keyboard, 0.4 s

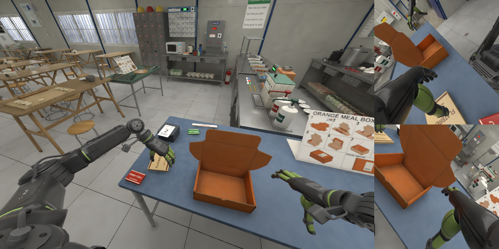R 346 468 180, -1 100 -1, -6 1 100, 96, tips 15 -36 106, 21 130 107, 4 130 108, -13 131 104, -31 125 83. L -128 528 382, 0 100 0, -97 0 26, 85, tips 15 3 124, 21 -97 126, 4 -97 125, -12 -98 122, -27 -94 107. Base. Camera 626, 0 61 79, 100 0 0

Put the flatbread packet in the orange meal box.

L> a3 r1 w11 q17 z11 thumb 0 20 -8 index 0 -25 -12 middle 1 -23 -9 ring 0 -23 -9 little 0 -19 -12
